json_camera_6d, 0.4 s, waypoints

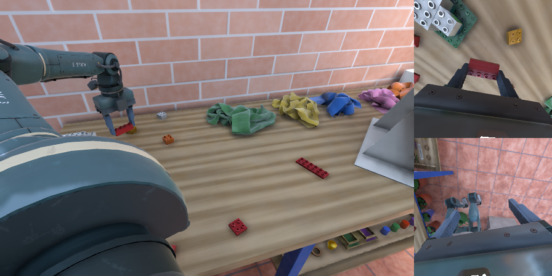R 420 226 -32, 0 82 57, 59 46 -67, 110. L -288 -39 690, 0 82 58, 65 -44 62, 62. Base. Head 54 34. Camera 446, 0 -82 -57
{"right": {"position": [0.420, 0.226, -0.032], "rotation": [0.808, -0.333, 0.486, 0.589, 0.458, -0.666], "gripper": 0.110}, "left": {"position": [-0.288, -0.039, 0.690], "rotation": [-0.757, -0.374, 0.535, 0.653, -0.438, 0.618], "gripper": 0.062}, "base": [0.000, 0.000, 0.000], "head": [0.940, 0.601]}

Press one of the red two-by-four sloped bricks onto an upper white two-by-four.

{"right": {"position": [0.420, 0.226, -0.032], "rotation": [0.808, -0.333, 0.486, 0.589, 0.458, -0.666], "gripper": 0.110}, "left": {"position": [-0.415, -0.043, 0.661], "rotation": [-0.505, -0.492, 0.709, 0.863, -0.289, 0.415], "gripper": 0.052}, "base": [0.000, 0.000, 0.000], "head": [0.939, 0.601]}
